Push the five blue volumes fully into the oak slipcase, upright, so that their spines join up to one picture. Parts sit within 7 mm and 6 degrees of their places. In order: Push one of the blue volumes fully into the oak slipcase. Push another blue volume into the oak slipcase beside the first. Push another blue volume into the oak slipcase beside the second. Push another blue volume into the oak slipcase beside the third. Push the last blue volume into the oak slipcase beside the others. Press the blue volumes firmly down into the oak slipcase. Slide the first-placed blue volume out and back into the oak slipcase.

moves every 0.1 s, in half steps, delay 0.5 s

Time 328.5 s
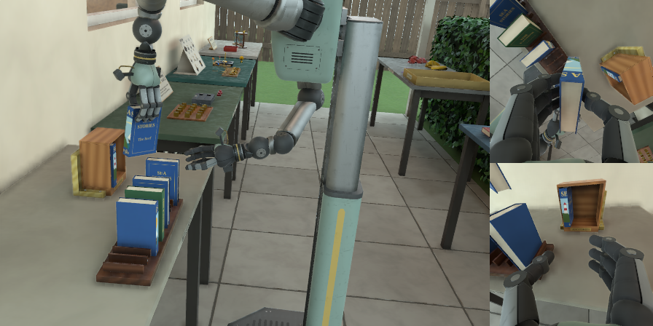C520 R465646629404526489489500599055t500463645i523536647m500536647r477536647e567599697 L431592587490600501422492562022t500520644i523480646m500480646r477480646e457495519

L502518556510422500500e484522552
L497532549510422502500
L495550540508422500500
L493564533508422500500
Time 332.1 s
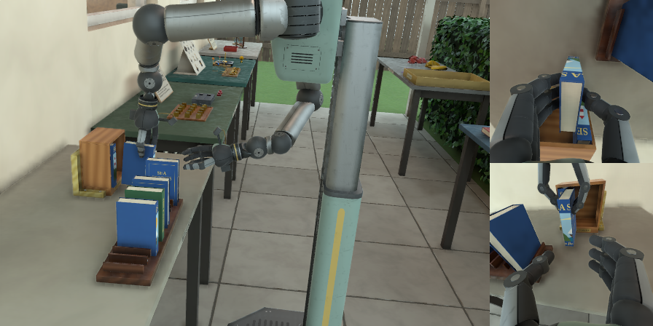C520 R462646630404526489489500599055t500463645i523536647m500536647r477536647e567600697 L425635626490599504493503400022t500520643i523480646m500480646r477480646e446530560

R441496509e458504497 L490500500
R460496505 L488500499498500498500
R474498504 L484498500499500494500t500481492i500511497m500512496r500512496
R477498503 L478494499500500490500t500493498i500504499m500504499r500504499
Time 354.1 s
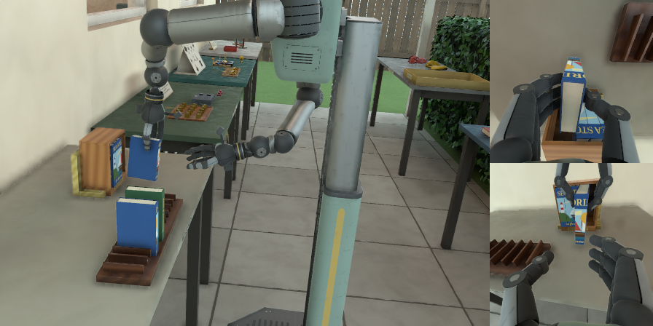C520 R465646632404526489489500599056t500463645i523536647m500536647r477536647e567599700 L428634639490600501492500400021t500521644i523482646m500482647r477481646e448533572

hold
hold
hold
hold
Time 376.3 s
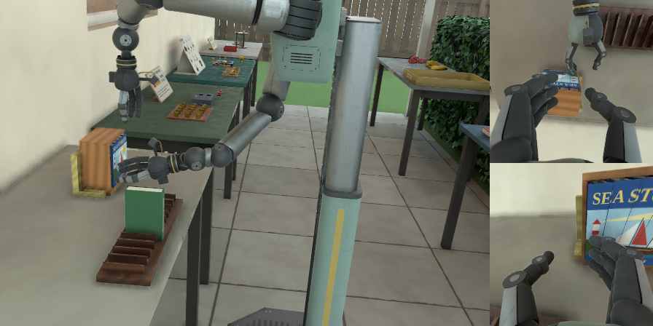C520 R413652609404526490489500599056t500463645i523536647m500536647r477536647e528604668 L415604622500600503493503400042t500531645i523471647m500471647r477471647e446508558

Ri500504503
R482496498
R490496498i500505504
R503496497i500506505
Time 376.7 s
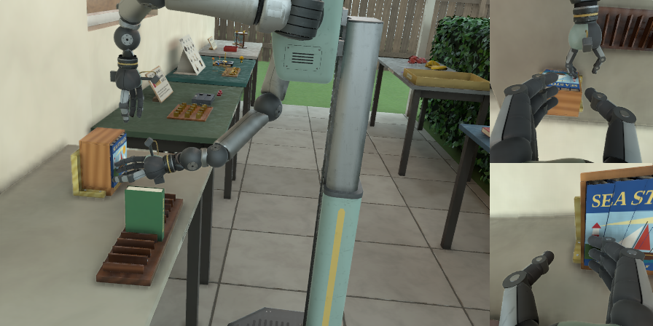C520 R410652609404525491490500600056t500463645i523533644m500536647r477536647e526603665 L416603622500600503493503400042t500531645i523471647m500471647r477471647e446508558

R528496496i500506504
R553498500i500506503
R570498510i500500499e545508539
R574496525i500497498e545508547
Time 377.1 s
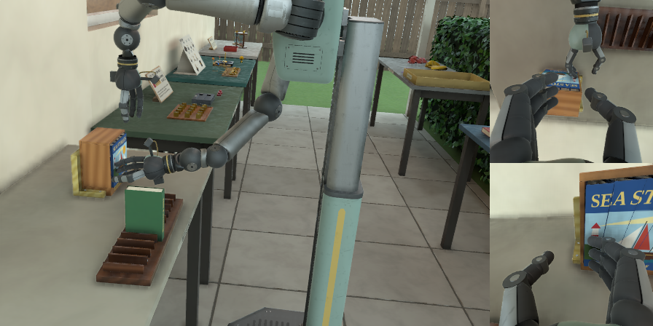C520 R410652609404525491491500600056t500463645i523533644m500536647r477536647e526603665 L415604622500600503493503400042t500531645i523471647m500471647r477471647e446508558

R578498538e551506555
R581500549e558502560
R582498553e560496563
R576498552
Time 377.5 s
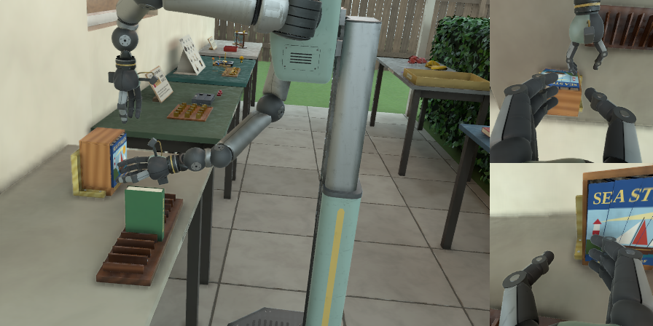C520 R417652609404526490489500599056t500463645i523540649m500536647r477536647e533605670 L414604622500600503493503400042t500531645i523471647m500471647r477471647e446508557

R555500537
R531498519
R511498505
R506500501
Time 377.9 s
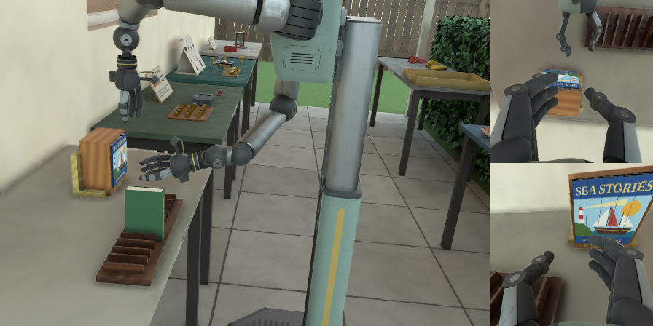C520 R434651618404526489489500599056t500463645i523536647m500536647r477536647e546605683 L415604622500600503493503400042t500531645i523471647m500471647r477471647e446508558

hold
hold
hold
Rt500496500i500503500m500504500r500504500
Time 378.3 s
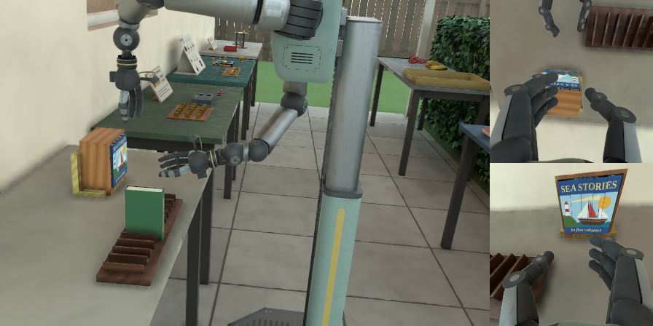C520 R444651625404526489489500599056t500463645i523536647m500536647r477536647e552604689 L415604622500600503493503400042t500531645i523471647m500471647r477471647e446508558

Rt500479501i500520501m500520501r500521501
Rt500456494i500545495m500544495r500545495
Rt500446485i500549490m500548490r500549490
Rt500453480i500542484m500542484r500543483
Rt500470483i500527485m500527485r500527485
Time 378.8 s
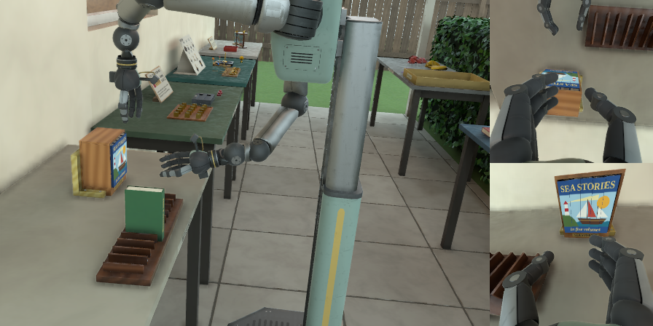C520 R445651625404526489489500599056t500462645i523536647m500536647r477536647e552604689 L415604622500600503493503400042t500531645i523471647m500471647r477471647e446508558

Rt500483489i500517489m500518489r500517489
Rt500491493m500510493
Rt500493494i500504497
hold
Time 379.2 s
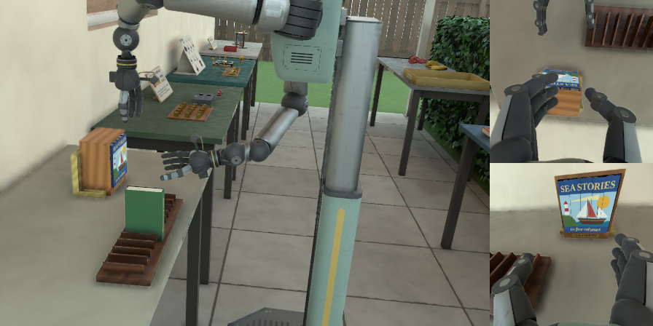C520 R445651625404526489489500599126t500421640i523580643m500579643r477580642e552604689 L415604622500600503493503400042t500531645i523471647m500471647r477471647e446508558

R500498500498500500500t500506505i500497502m500496502r500495502 L498500500
R496498501492500498500t500511509i500492505m500492505r500491505 L493502503
R484494507476500497500t500512510i500489506m500489506r500489506 L477508509
R468490515456498494500t500512509i500488507m500489507r500489507 L453518518
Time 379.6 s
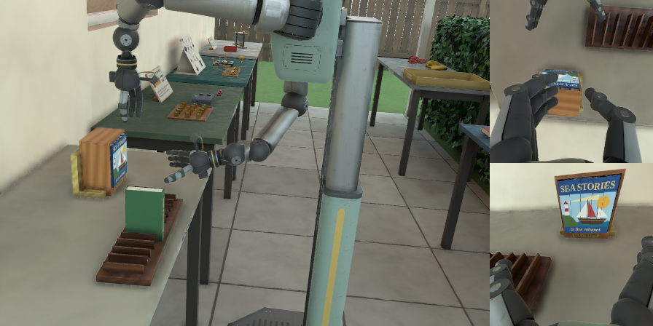C520 R445651625404526489489500599126t500400628i523602629m500602629r477603629e552604689 L415604622500600503493503400042t500531645i523471647m500471647r477471647e446508558

R456488521441498491500t500505504i500490507m500493505r500495504e480492543 L433526526
R450488523431498489500t500505503i500496503m500495503r500495503e476490542 L424532530
R448488523431498489500t500500501m500498501e476492534 L426530528e522536610
R452488520435498489500t500507504i500497501m500497502r500495503e478494524 L436526522e532542614
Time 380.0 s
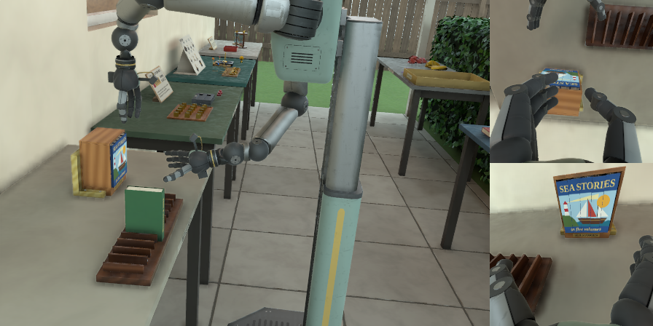C520 R444651625404527488489505599126t500404631i523597632m500596632r477596633e552604689 L413604622500600503493503400042t500531645i523471647m500471647r477471647e446508558

R457488519437498490500t500500501i500498502m500500501r500499501e490498506 L445518516e541554610
R453488518433498489500t500504502i500499500m500501499r500501499e503506476 L464514512e537554580
R450488520429498488500t500512506i500494503m500495502r500496502e507514452 L482512508e525542545
R455492519431498489500t500501500i500499501m500498502r500498502e503516431 L494518499e511526517
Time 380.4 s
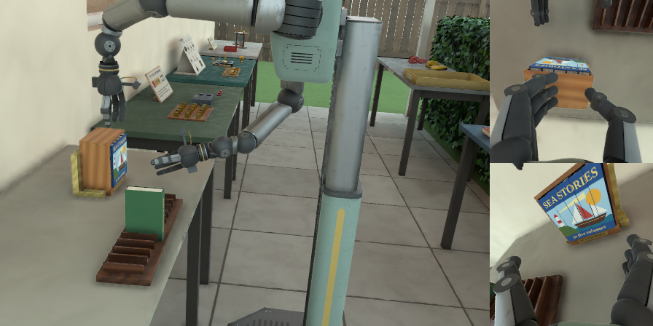C520 R433649629406525475491549587126t500412637i523587639m500587638r477588638e549602697 L398611628501600503494503400042t500531645i523471647m500471647r477471647e447514573

R462494514437498490500t500498499e497516405 L499522494e502514500
R473496510441498489500e491512395 L503524495e500514498
R488498506447498490500e482506406 L505522495
R498498502460498495500t500498499e478502434 L507516497
